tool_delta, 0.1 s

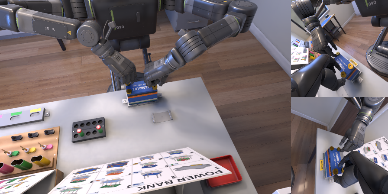R -91 551 477, 0 100 0, 90 0 -43, 15, tips 15 26 124, 15 68 126, 6 44 74, -10 40 66, -22 39 59. L 20 550 455, 0 100 0, 99 0 -10, 15, tips 15 -26 124, 15 -67 125, 7 -43 74, -10 -40 66, -22 -39 60. Base. Camera 669, -3 82 58, 100 3 0

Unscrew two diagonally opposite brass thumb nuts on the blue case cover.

R500501500500499539499t500501500i500500500m500499501r500500500l500500500 L500501500500500539499t500499500i500500500m500500500r500500500l500500500 B500500500
